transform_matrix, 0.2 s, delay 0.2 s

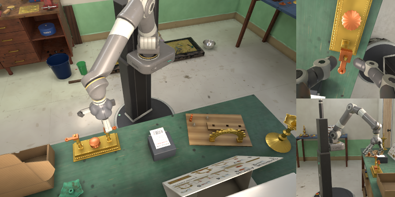R 336 -507 175, -1 -2 -100, -97 23 0, 30, tips 0 -28 175, 30 121 161, 0 25 178, -30 122 159. Base. Camera 911 -705 960, -53 44 -72, 64 77 -1
matrix: -0.232 -0.973 -0.006 0.336 -0.973 0.232 -0.018 -0.507 0.019 0.002 -1.000 0.175; gripper: 0.030; thumb: 0.000 -0.028 0.175; index: 0.030 0.121 0.161; middle: 0.000 0.025 0.178; ring: -0.030 0.122 0.159
base: 0.000 0.000 0.000

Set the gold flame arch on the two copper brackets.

matrix: -0.059 -0.998 -0.009 0.361 -0.992 0.060 -0.110 -0.474 0.111 0.003 -0.994 0.208; gripper: 0.032; thumb: 0.000 -0.028 0.176; index: 0.030 0.126 0.156; middle: 0.000 0.027 0.178; ring: -0.030 0.125 0.157
